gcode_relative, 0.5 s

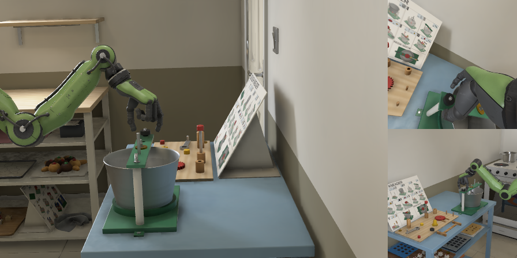R 608 -346 198, 0 0 -100, 80 -60 1, 36, tips 15 12 124, 21 82 126, 6 43 74, -10 40 66. Base. Camera 240 -1860 571, 31 92 -24, 94 -33 -3

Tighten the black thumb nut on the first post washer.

G91 G1 X0.0 Y-0.3 Z-6.2 A0.0 B0.0 C0.0 S30.7
M100 (thumb) -0.3 3.0 0.6
M100 (index) -5.3 -4.6 -0.2
